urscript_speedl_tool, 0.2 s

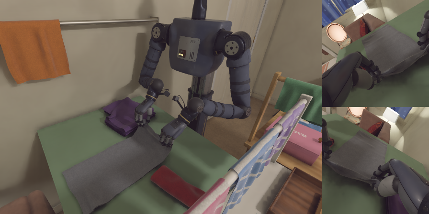R -67 553 713, 7 97 -21, -76 -9 -64, 3, tips 16 42 122, 21 60 125, 4 61 124, -12 57 121, -27 59 109. L 35 553 591, -20 98 10, 76 9 64, 2, tips 16 -39 124, 22 -56 126, 4 -56 126, -13 -49 122, -28 -51 109. Base. Camera 1441, 1 53 85, 100 -3 0

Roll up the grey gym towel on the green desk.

speedl(in_tool([-0.009, -0.016, 0.039, 0.38, 0.00, 0.08]), a=5) # right
rq_move(255) # right
set_thumb([0.001, 0.009, 0.000]) # right
set_index([0.002, -0.005, -0.002]) # right
set_middle([0.000, -0.005, 0.002]) # right
set_ring([0.000, -0.005, 0.000]) # right
set_little([0.000, 0.000, 0.000]) # right
speedl(in_tool([-0.009, 0.013, 0.034, -0.38, 0.00, -0.08]), a=5) # left
rq_move(255) # left
set_thumb([0.000, 0.000, 0.000]) # left
set_index([0.000, 0.000, 0.000]) # left
set_middle([0.000, 0.000, 0.000]) # left
set_ring([0.000, 0.000, 0.000]) # left
set_little([0.000, 0.000, 0.000]) # left
set_base([0.000, 0.000, 0.00])
